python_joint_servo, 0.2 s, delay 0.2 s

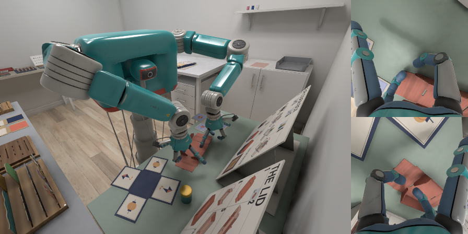R joints 94 27 -110 93 103 -46 -35, 402 -44 41, -9 14 -99, -34 93 16, 22, tips 0 -18 111, 96 0 109, 0 17 111, -94 0 111. L joints 78 39 -98 102 73 -75 -101, 404 177 16, 3 21 -98, 100 -9 1, 22, tips 0 17 111, 94 0 110, 0 -18 111, -96 0 108. Torso joints 455. Base. Camera 760 -350 508, -67 53 -52, 65 76 -5
right.servo_j([1.633, 0.471, -1.921, 1.617, 1.801, -0.810, -0.612])
right.gripper.move(0.022)
right.move_thumb(0.000, -0.018, 0.111)
right.move_index(0.096, 0.000, 0.109)
right.move_middle(0.000, 0.017, 0.111)
right.move_ring(-0.094, 0.000, 0.111)
left.servo_j([1.357, 0.673, -1.717, 1.786, 1.280, -1.301, -1.764])
left.gripper.move(0.022)
left.move_thumb(0.000, 0.017, 0.111)
left.move_index(0.094, 0.000, 0.110)
left.move_middle(0.000, -0.018, 0.111)
left.move_ring(-0.096, 0.000, 0.108)
torso.move(0.455)
base.move(0.000, 0.000, 0.000)

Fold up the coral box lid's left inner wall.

right.servo_j([1.597, 0.519, -1.932, 1.608, 1.768, -0.778, -0.656])
right.move_index(0.097, 0.000, 0.108)
right.move_middle(0.000, 0.018, 0.111)
right.move_ring(-0.096, 0.000, 0.108)
left.servo_j([1.358, 0.632, -1.742, 1.754, 1.276, -1.338, -1.754])
left.move_thumb(0.000, 0.018, 0.112)
left.move_index(0.096, 0.000, 0.108)
left.move_middle(0.000, -0.018, 0.112)
left.move_ring(-0.084, 0.000, 0.117)
